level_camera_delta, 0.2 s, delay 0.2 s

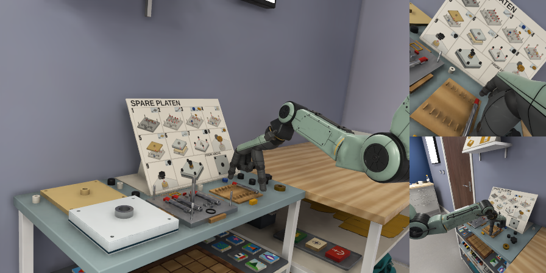R 166 339 1071, -1 100 0, -72 0 69, 77, tips 20 -9 149, 20 121 150, 8 52 90, -14 48 80. Base. Camera 377, 2 19 98, 100 -9 0

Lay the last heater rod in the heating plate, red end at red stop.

R499515500500500500475t500510500i500489500m500500499r500500500
